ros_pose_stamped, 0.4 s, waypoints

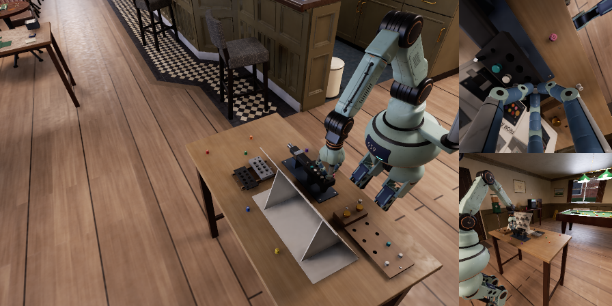R 431 103 104, 1 0 -100, -46 89 0, 7, tips 0 -12 146, 10 6 146, -10 5 146. Base. Camera 1058 739 1003, -24 -70 -67, -92 39 -8
pose: {position: {x: 0.4314, y: 0.1032, z: 0.1045}, orientation: {x: -0.236, y: 0.972, z: -0.001, w: 0.004}}
gripper: {position: 0.0073}
thumb: {thumb_x: 0.0000, thumb_y: -0.0123, thumb_z: 0.1458}
index: {index_x: 0.0105, index_y: 0.0058, index_z: 0.1461}
middle: {middle_x: -0.0096, middle_y: 0.0047, middle_z: 0.1462}
base: {forward: 0.0000, left: 0.0000, turn_left: 0.000}

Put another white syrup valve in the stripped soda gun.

pose: {position: {x: 0.4314, y: 0.1032, z: 0.1046}, orientation: {x: -0.236, y: 0.972, z: -0.001, w: 0.004}}
gripper: {position: 0.0149}
thumb: {thumb_x: 0.0000, thumb_y: -0.0159, thumb_z: 0.1460}
index: {index_x: 0.0136, index_y: 0.0079, index_z: 0.1462}
middle: {middle_x: -0.0128, middle_y: 0.0067, middle_z: 0.1463}
